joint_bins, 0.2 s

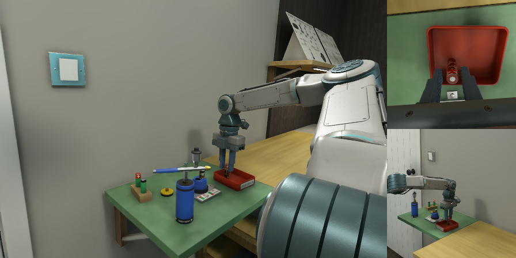R joints -107 -66 -106 90 -64 76 -92, 542 -292 876, 0 0 -100, -98 -21 0, 28. Torso joints 473. Base. Camera -28 217 1174, 82 -52 -21, -53 -85 3

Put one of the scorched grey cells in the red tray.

128 128 128 128 128 128 128 71 128 128 128 128
